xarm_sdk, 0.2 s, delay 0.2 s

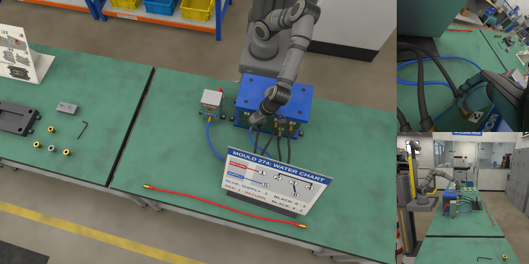R 511 57 130, -5 26 -97, 35 -90 -26, 8, tips 15 27 105, 18 49 107, 5 47 105. Base. Camera 1066 21 1268, -37 -17 -91, -27 96 -7
arm.set_servo_cartesian([511.5, 57.0, 129.6, -165.0, -2.5, 20.7])
arm.set_gripper_position(87)
arm.move_thumb(14.9, 27.3, 104.5)
arm.move_index(18.5, 49.0, 106.6)
arm.move_middle(4.8, 47.3, 105.2)
base.move(0.0, 0.0, 0.0)

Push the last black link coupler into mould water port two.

arm.set_servo_cartesian([501.8, 57.7, 128.9, -165.0, -2.2, 20.8])
arm.set_gripper_position(3)
arm.move_thumb(17.1, 62.0, 86.0)
arm.move_index(15.8, 22.7, 93.1)
arm.move_middle(4.3, 35.5, 99.4)
